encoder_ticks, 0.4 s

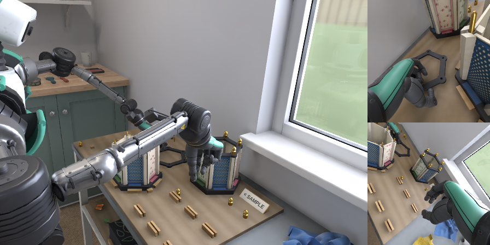R joints 134 89 -119 111 103 -60 -16, 472 -340 238, 0 0 -100, 80 60 0, 24, tips 15 27 124, 23 66 125, 6 66 125, -10 41 66, -21 39 60. L joints 103 47 -124 93 89 -21 27, 557 141 39, -11 -22 -97, -91 42 1, 23, tips 16 -20 107, 16 -74 108, 6 -44 75, -10 -40 66, -22 -39 60. Torso joints 232. Base. Camera 119 -873 637, 46 80 -38, 87 -48 4
3571,3057,693,3313,3223,1362,1862,24,15,27,124,23,66,125,6,66,125,-10,41,66,-21,39,60,3214,2586,642,3109,3063,1812,2350,23,16,-20,107,16,-74,108,6,-44,75,-10,-40,66,-22,-39,60,232,0,0,2048

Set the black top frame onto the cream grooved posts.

3554,3112,739,3222,3213,1312,1808,24,15,27,124,23,67,125,5,66,125,-10,41,66,-21,39,59,3214,2586,642,3108,3063,1811,2349,24,16,-20,107,16,-74,108,6,-43,74,-10,-40,66,-21,-39,59,232,0,0,2048
